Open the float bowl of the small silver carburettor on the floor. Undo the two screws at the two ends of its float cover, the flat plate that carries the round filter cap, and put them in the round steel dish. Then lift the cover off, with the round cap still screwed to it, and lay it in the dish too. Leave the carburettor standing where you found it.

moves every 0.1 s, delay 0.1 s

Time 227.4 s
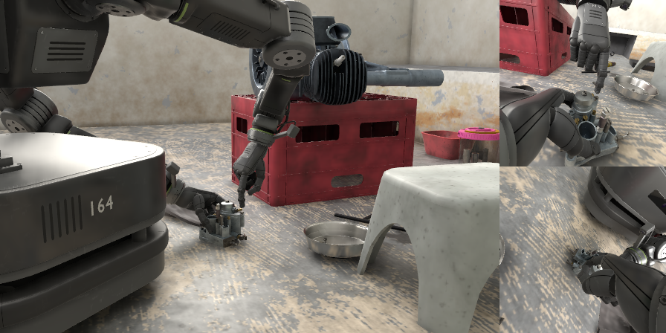C512 R508581538525596513416528454000t528565579i523591602m505533554r492531549l481532546e518494485 L486596529556567451434500425064t511495604i520419605m505419605r491464547l482465543e379536541

R510499469500576500500i501501500e526488445
R503499467501576500500e523485447
R495498469501574501500
R489499470501571501500
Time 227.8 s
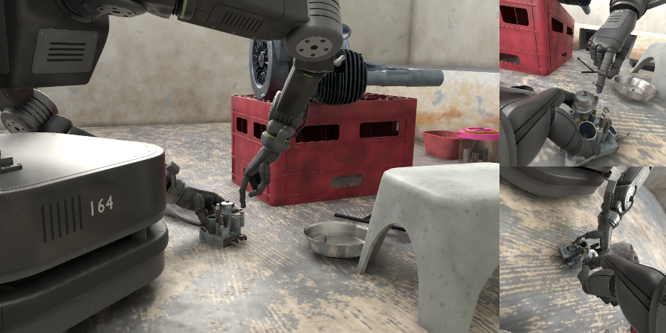C512 R511581527527596489412529536000t528565579i524592602m505533554r492531549l481532546e527490469 L486596529556567451434501425064t512496604i520420605m505419605r491464547l482465543e379536541

R482499475501567502500e508499458
R478499478501565502500e503516455
R475499483501566501500e498527462
R474499488501569500500
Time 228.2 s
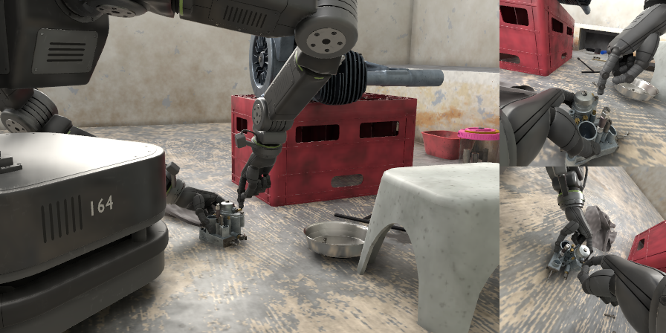C512 R505581518510596474463528589000t528565579i524592602m505533554r492531549l481532546e531489454 L486596529556567451434501425064t512496604i520420605m505419605r491464547l482465543e379536542

R471500495501573499500
R468502501501575499500e490532512
R474503505501561499500e491526519
R484504504501537499500e493516518
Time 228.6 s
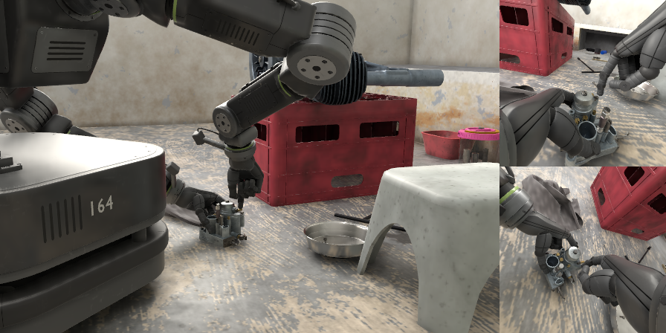C512 R494582516487596474542529586000t528565579i524592602m505533554r492531549l481532546e529499449 L486596529556567451434501425064t512496604i520420605m505419605r491464547l482465543e379536541

R493504502
R498505500
R500504500
R501503501
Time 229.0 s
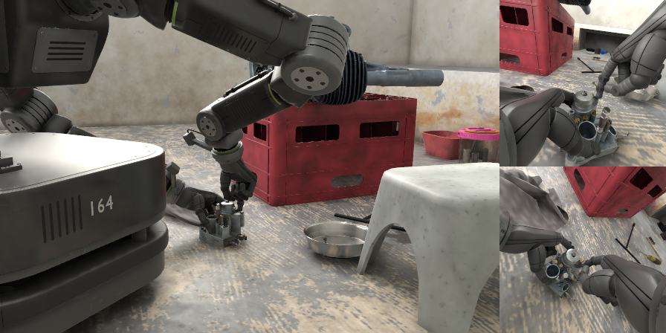C512 R491583517483596478560528575000t528565579i524592602m505533554r492531549l481532546e527503453 L486596529556567451434501425064t512496604i520420605m505419605r491464547l482465543e379536541

R501501502
R501501502 Lt504467495
R500501502500500500500
R500502501i500502499
